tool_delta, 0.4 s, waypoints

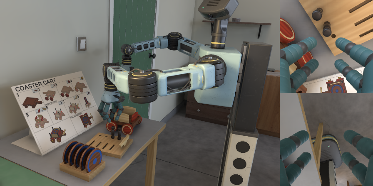R -70 374 1418, -1 100 1, 56 0 83, 47, tips 19 -32 131, 19 32 131, -19 31 131, -19 -31 131. L -112 421 997, 0 100 1, -74 0 -67, 24, tips 18 20 131, 19 -21 131, -19 -20 131, -19 21 131. Base. Camera 533, 2 28 96, 100 -5 0

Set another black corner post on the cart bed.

R500500500500500500499i500500500m500500500r500500500 L503503504500501498499t500500500i500501500m500500500r500500500 B500500500
